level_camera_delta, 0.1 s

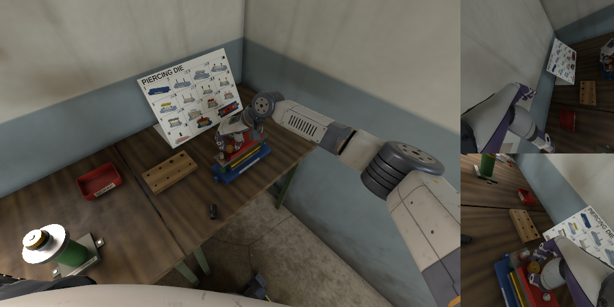R -3 530 465, -2 100 2, -97 -2 24, 22, tips 15 27 124, 24 64 126, 6 65 126, -10 40 66, -21 39 59. L -461 138 308, 0 100 0, -16 0 -99, 96, tips 15 12 123, 21 -106 124, 4 -106 125, -13 -107 122, -28 -104 102. Base. Head 9 51. Camera 1518, 0 77 63, 100 0 0

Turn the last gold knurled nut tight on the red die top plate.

R501501500500504500485t501507498i499497498m500497498r500500498l500500499 L500500500 B500500500
